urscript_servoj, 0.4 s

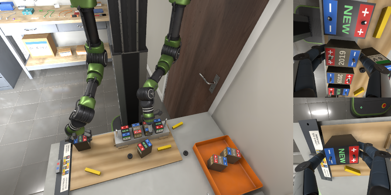R joints 17 -10 91 -40 -71 -98, 372 -380 94, 0 0 -100, -3 100 0, 68, tips 0 -43 146, 12 42 147, -12 42 147. L joints -43 -9 90 -32 -54 -124, 383 7 98, 0 0 -100, 100 0 0, 68, tips 0 42 145, 12 -42 147, -12 -42 146. Torso joints 844. Base. Camera 852 -163 901, -65 21 -73, 27 96 4
servoj([0.2937, -0.1794, 1.5876, -0.7015, -1.2401, -1.7181]) # right
rq_move(118) # right
set_thumb([0.000, -0.043, 0.146]) # right
set_index([0.012, 0.042, 0.147]) # right
set_middle([-0.012, 0.042, 0.147]) # right
servoj([-0.7457, -0.1508, 1.5735, -0.5662, -0.9508, -2.1663]) # left
rq_move(118) # left
set_thumb([0.000, 0.042, 0.145]) # left
set_index([0.012, -0.042, 0.147]) # left
set_middle([-0.012, -0.042, 0.146]) # left
set_torso([0.844])
set_base([0.000, 0.000, 0.0000])

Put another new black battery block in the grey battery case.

servoj([0.2923, -0.1889, 1.6240, -0.6951, -1.2563, -1.7422]) # right
rq_move(157) # right
set_thumb([0.000, -0.001, 0.131]) # right
set_index([0.012, 0.009, 0.139]) # right
set_middle([-0.012, 0.009, 0.139]) # right
servoj([-0.7465, -0.1558, 1.5947, -0.5603, -0.9646, -2.1761]) # left
rq_move(158) # left
set_thumb([0.000, -0.006, 0.126]) # left
set_index([0.012, -0.006, 0.138]) # left
set_middle([-0.012, -0.005, 0.137]) # left
